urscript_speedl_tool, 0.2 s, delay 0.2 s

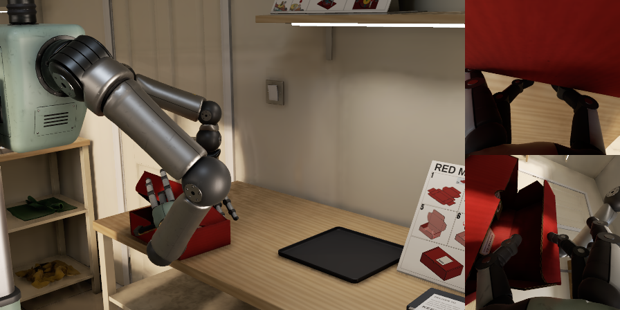R -197 538 1668, -13 -13 98, -33 -93 -17, 42, tips 0 -45 145, 23 77 145, 0 15 146, -23 86 142. L -100 629 1821, -7 100 -4, -74 -3 67, 28, tips 0 24 145, 23 -100 132, 0 -22 146, -23 -101 131. Base. Camera 685, -1 24 97, 100 3 0

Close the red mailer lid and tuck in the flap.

speedl(in_tool([-0.009, -0.005, 0.000, 1.01, -0.21, 0.45]), a=5) # right
rq_move(198) # right
set_thumb([0.000, 0.000, 0.000]) # right
set_index([0.000, 0.000, 0.000]) # right
set_middle([0.000, 0.000, 0.000]) # right
set_ring([0.000, -0.022, 0.016]) # right
speedl(in_tool([0.002, 0.000, -0.001, 0.00, 0.00, 0.00]), a=5) # left
rq_move(199) # left
set_thumb([0.000, 0.001, 0.006]) # left
set_index([0.000, -0.008, -0.005]) # left
set_middle([0.000, 0.000, 0.000]) # left
set_ring([0.000, 0.000, 0.000]) # left
set_base([0.000, 0.000, 0.00])
